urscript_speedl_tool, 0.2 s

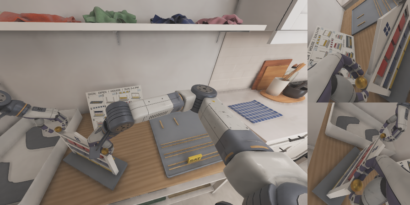R -201 404 232, 2 100 0, -98 2 22, 35, tips 15 22 124, 24 71 125, 7 72 125, -10 40 63, -21 39 57. L -485 403 347, 0 100 0, -84 -1 -54, 34, tips 15 -22 124, 23 -71 125, 6 -71 125, -10 -40 63, -22 -40 56. Base. Head -22 35. Camera 645, 0 57 82, 100 0 0

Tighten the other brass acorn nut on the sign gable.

speedl(in_tool([-0.003, 0.000, 0.003, -0.01, -0.02, -1.64]), a=5) # right
rq_move(162) # right
set_thumb([0.000, 0.000, 0.000]) # right
set_index([0.000, 0.000, 0.000]) # right
set_middle([0.000, 0.000, 0.000]) # right
set_ring([0.001, -0.002, 0.009]) # right
set_little([-0.002, 0.000, 0.006]) # right
speedl(in_tool([0.001, -0.001, -0.001, -0.01, -0.03, -1.69]), a=5) # left
rq_move(164) # left
set_thumb([0.000, 0.000, 0.000]) # left
set_index([0.000, 0.000, 0.000]) # left
set_middle([0.000, 0.000, 0.000]) # left
set_ring([0.000, 0.001, 0.005]) # left
set_little([0.002, 0.001, 0.008]) # left
set_base([0.000, 0.000, 0.00])
set_head([0.00, 0.00])
